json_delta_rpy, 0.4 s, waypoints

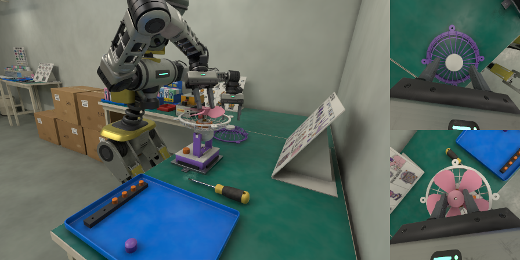R 355 -126 226, 35 -35 -87, -71 -71 0, 38. L 385 208 102, 9 -24 -97, -93 -37 0, 70. Base. Camera 575 -789 375, -34 88 -33, 93 37 3

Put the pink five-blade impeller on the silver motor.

{"right": {"position": {"x": 0.1, "y": 0.2, "z": -10.4}, "rotation": {"roll": -0.1, "pitch": 0.1, "yaw": 0.1}, "grip": 0.00}, "base": {"forward": 0.1, "left": 0.0, "turn_left": 0.0}}
